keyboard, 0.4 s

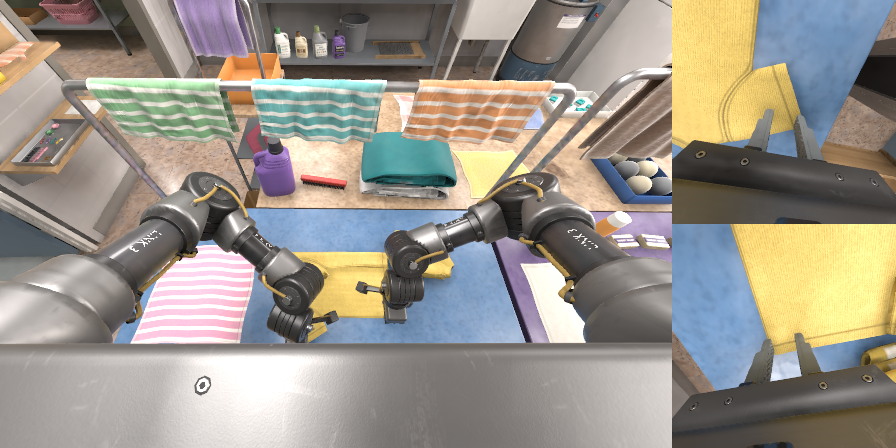R 146 748 178, 0 100 0, 1 0 100, 30. L -92 747 109, 0 100 0, -1 0 -100, 30. Base. Head 0 58. Camera 1627, 0 85 53, 100 0 0

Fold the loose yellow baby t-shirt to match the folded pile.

R> f4 s1 L> f4
